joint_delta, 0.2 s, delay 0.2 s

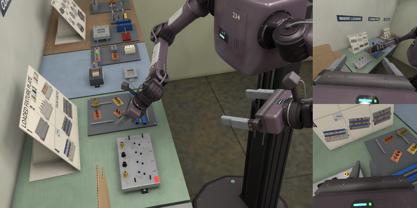R joints 33 37 -71 105 13 -89 -93, 520 -165 93, 58 -38 -72, -55 -83 -1, 28. L joints 61 130 -71 119 1 71 -94, 354 369 458, 43 -86 -29, -89 -45 3, 110. Torso joints 885. Base. Camera 781 919 991, -29 -74 -60, -91 41 -7

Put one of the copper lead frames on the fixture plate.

R467537536506583418524500 L499500500500500500499500 B500500500
